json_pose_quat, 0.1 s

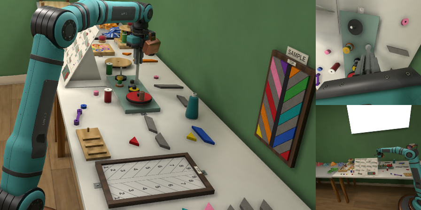R 737 313 133, 0 0 -100, 100 2 0, 14. Base. Camera -262 -1081 690, 58 71 -41, 80 -60 8
{"arm": {"position": [0.737, 0.313, 0.133], "rotation": [0.000, 0.699, 0.715, 0.000], "gripper": 0.014}, "base": [0.000, 0.000, 0.000]}

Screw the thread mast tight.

{"arm": {"position": [0.738, 0.314, 0.121], "rotation": [0.001, 0.846, 0.533, 0.000], "gripper": 0.000}}
